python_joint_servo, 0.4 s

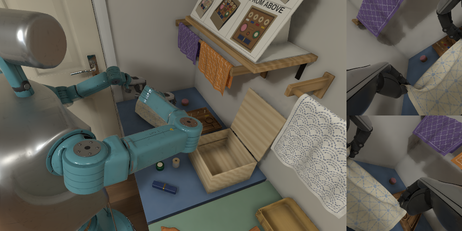R joints 83 18 -90 92 26 -76 84, 599 -35 131, 20 0 -98, 98 -1 20, 0, tips 13 49 121, 22 52 124, 4 56 125. L joints 46 25 -38 101 15 -74 37, 610 163 130, 21 -2 -98, -97 7 -21, 0, tips 13 -47 123, 22 -51 126, 4 -49 126. Torso joints 277. Base. Camera -18 -554 807, 59 46 -67, 63 -78 2
right.servo_j([1.440, 0.318, -1.579, 1.608, 0.454, -1.321, 1.460])
right.gripper.move(0.000)
right.move_thumb(0.013, 0.049, 0.121)
right.move_index(0.022, 0.052, 0.124)
right.move_middle(0.004, 0.056, 0.125)
left.servo_j([0.806, 0.444, -0.664, 1.758, 0.262, -1.286, 0.641])
left.gripper.move(0.000)
left.move_thumb(0.013, -0.047, 0.123)
left.move_index(0.022, -0.051, 0.126)
left.move_middle(0.004, -0.049, 0.126)
torso.move(0.277)
base.move(0.000, 0.000, 0.000)

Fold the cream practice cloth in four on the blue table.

right.servo_j([1.516, 0.309, -1.557, 1.572, 0.502, -1.312, 1.416])
right.move_thumb(0.020, 0.075, 0.105)
right.move_index(0.019, 0.033, 0.114)
right.move_middle(0.004, 0.045, 0.119)
left.servo_j([0.941, 0.417, -0.645, 1.628, 0.375, -1.240, 0.517])
left.move_thumb(0.020, -0.080, 0.103)
left.move_index(0.018, -0.024, 0.111)
left.move_middle(0.005, -0.035, 0.117)
